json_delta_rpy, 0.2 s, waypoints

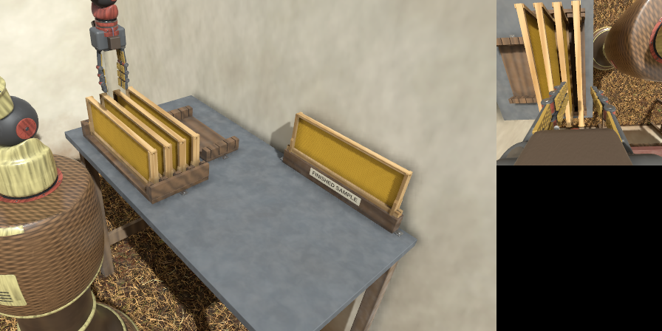R 376 -106 317, 1 0 -100, -80 60 0, 50. Base. Camera -753 -717 895, 81 11 -58, 19 -98 8

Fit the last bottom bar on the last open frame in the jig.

{"arm": {"position": {"x": 0.0, "y": 0.0, "z": 20.0}, "rotation": {"roll": 0.0, "pitch": 0.3, "yaw": 0.0}, "grip": 0.65}}
